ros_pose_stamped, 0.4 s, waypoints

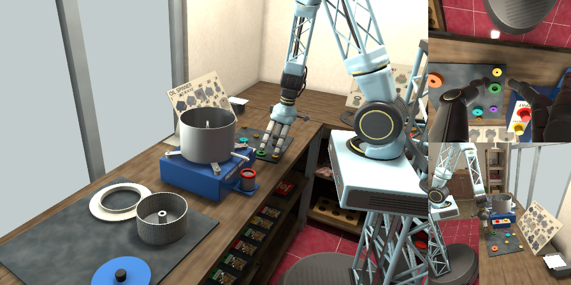R 350 -284 96, 10 2 -99, 28 96 5, 35, tips 0 -31 176, 30 125 157, 0 28 178, -30 125 157. Base. Camera 375 1023 755, 17 -87 -46, -98 -20 1
pose: {position: {x: 0.3496, y: -0.2837, z: 0.0962}, orientation: {x: 0.142, y: 0.988, z: 0.020, w: 0.048}}
gripper: {position: 0.0353}
thumb: {thumb_x: 0.0000, thumb_y: -0.0307, thumb_z: 0.1758}
index: {index_x: 0.0303, index_y: 0.1249, index_z: 0.1567}
middle: {middle_x: 0.0000, middle_y: 0.0279, middle_z: 0.1782}
ring: {ring_x: -0.0303, ring_y: 0.1248, ring_z: 0.1567}
base: {forward: 0.0000, left: 0.0000, turn_left: 0.000}

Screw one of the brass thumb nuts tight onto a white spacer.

pose: {position: {x: 0.3554, y: -0.2901, z: 0.0649}, orientation: {x: 0.134, y: 0.990, z: 0.020, w: 0.048}}
gripper: {position: 0.0352}
thumb: {thumb_x: 0.0000, thumb_y: -0.0306, thumb_z: 0.1759}
index: {index_x: 0.0303, index_y: 0.1246, index_z: 0.1561}
middle: {middle_x: 0.0000, middle_y: 0.0269, middle_z: 0.1782}
ring: {ring_x: -0.0303, ring_y: 0.1240, ring_z: 0.1567}
